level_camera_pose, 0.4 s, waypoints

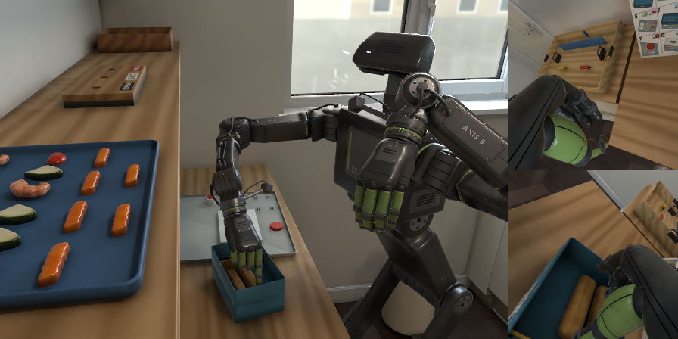R -9 645 872, 2 100 -5, 38 -5 -92, 65, tips 15 -9 124, 15 100 126, 6 44 71, -10 41 64, -22 39 58. L 201 367 639, 1 100 0, 63 -1 78, 18, tips 15 -30 125, 21 -63 125, 5 -63 125, -12 -63 122, -27 -66 109. Base. Camera 740, 0 40 92, 100 0 0
R498661468502600495538495408065t500500500i500500500m500500500r500500500l500500500 L550592410501600500563499578018t500500500i500500500m500500500r500500500l500500500 B500500500

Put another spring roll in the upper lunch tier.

R495652467502600495538495408067t500501500i500502499m500500503r500500501l501500501
